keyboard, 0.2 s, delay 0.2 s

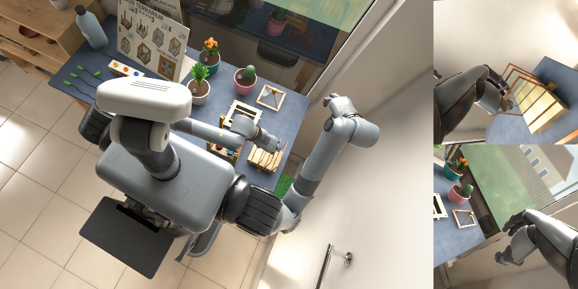R 436 750 399, 22 94 26, -10 -24 97, 51, tips 17 13 123, 27 80 124, 6 80 124, -13 40 66. L 244 935 329, 27 93 24, -85 11 52, 14, tips 17 -30 123, 25 -60 125, 6 -61 125, -13 -40 67. Base. Camera 1924, 3 94 34, 100 -3 0

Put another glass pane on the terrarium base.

L> d1 x14 thumb 0 -3 -1 index 1 3 0 middle 0 3 0
